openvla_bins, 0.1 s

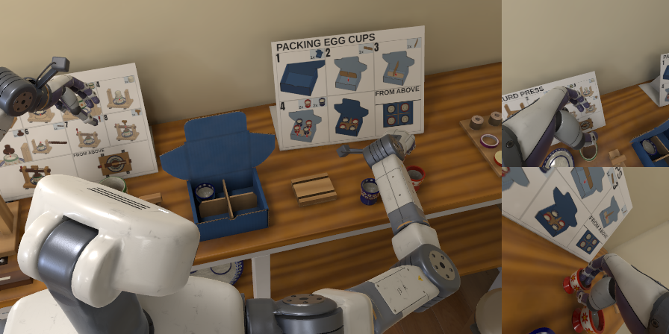R 378 -20 1358, 35 50 79, 27 -86 43, 18, tips 15 30 124, 23 64 125, 6 63 125, -10 40 66, -21 39 60. L -350 -124 1136, 51 48 71, 23 72 -66, 50, tips 15 -14 125, 24 -79 126, 6 -79 125, -10 -40 66, -22 -40 60. Base. Camera 1065, -3 -67 -74

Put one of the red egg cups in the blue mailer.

128 128 128 128 128 128 44 128 129 128 128 126 128 128 126 128 128 128 128 128 128 128 128 128 128 128 128 128 132 128 128 128 128 128 128 128 128 128 128 128 128 128 128 128 128 128 128
